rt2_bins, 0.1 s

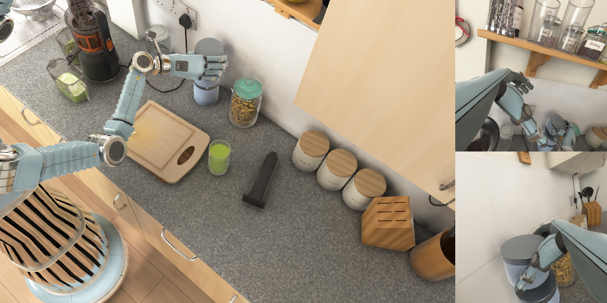R 755 -190 1137, 79 26 -56, 40 -91 14, 97, tips 17 28 127, 24 143 127, 6 140 127, -11 134 122, -27 138 106. L 594 82 1428, 4 -82 -58, -100 -3 -3, 108, tips 16 -23 126, 25 -155 127, 7 -155 127, -11 -156 122, -28 -156 103. Camera 52 -772 2094, 42 27 -87, 63 -77 7

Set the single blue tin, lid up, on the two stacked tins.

0 126 128 125 127 136 128 60 128 128 128 128 128 128 128 128 128 128 128 128 128 128 128 128 128 128 128 128 128 0 128 128 128 128 128 128 128 128 128 128 128 128 128 128 128
